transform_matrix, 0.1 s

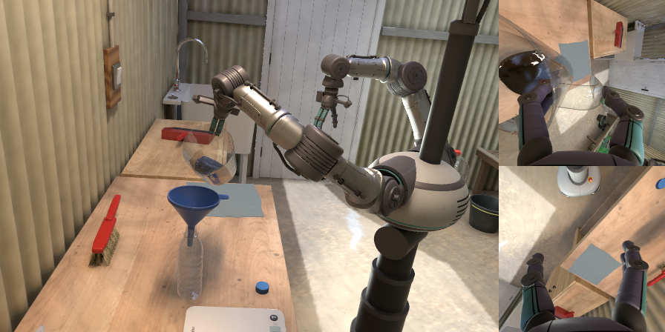R 276 10 348, 0 0 -100, 0 100 0, 83, tips 0 -50 96, 8 49 97, -8 49 97. L 377 339 392, 62 -39 -68, 36 -62 69, 41, tips 0 26 96, 8 -27 97, -8 -26 97. Camera -319 999 676, 61 -69 -38, -73 -68 8
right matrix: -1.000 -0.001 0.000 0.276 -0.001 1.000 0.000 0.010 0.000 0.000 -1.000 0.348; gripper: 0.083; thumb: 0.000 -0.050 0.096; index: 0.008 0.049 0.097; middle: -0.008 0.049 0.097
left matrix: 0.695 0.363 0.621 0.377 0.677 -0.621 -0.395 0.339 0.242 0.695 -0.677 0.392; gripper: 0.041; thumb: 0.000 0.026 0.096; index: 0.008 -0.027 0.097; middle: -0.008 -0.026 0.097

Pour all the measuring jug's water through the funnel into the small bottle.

right matrix: -1.000 -0.001 0.001 0.275 -0.001 1.000 0.000 0.009 -0.001 0.000 -1.000 0.348
left matrix: 0.691 0.350 0.633 0.375 0.682 -0.607 -0.409 0.342 0.241 0.714 -0.657 0.396; gripper: 0.027; thumb: 0.000 -0.004 0.083; index: 0.008 0.000 0.089; middle: -0.008 0.000 0.088
